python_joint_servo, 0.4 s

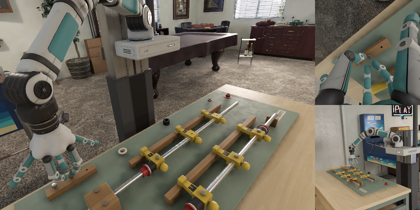R joints 58 66 62 0 52 -58, 420 -578 73, 0 0 -100, 100 0 0, 23, tips 0 -19 147, 109 -35 132, 12 16 146, -11 16 147, -113 -36 129. Torso joints 771. Base. Camera 865 -600 452, -67 58 -47, 67 74 -6
arm.servo_j([1.014, 1.151, 1.087, 0.002, 0.905, -1.016])
arm.gripper.move(0.023)
arm.move_thumb(0.000, -0.019, 0.147)
arm.move_index(0.109, -0.035, 0.132)
arm.move_middle(0.012, 0.016, 0.146)
arm.move_ring(-0.011, 0.016, 0.147)
arm.move_little(-0.113, -0.036, 0.129)
torso.move(0.771)
base.move(0.000, 0.000, 0.000)

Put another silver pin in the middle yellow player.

arm.servo_j([1.010, 1.172, 1.089, 0.002, 0.882, -1.011])
arm.move_thumb(0.000, -0.020, 0.147)
arm.move_index(0.114, -0.037, 0.128)
arm.move_ring(-0.011, 0.016, 0.146)
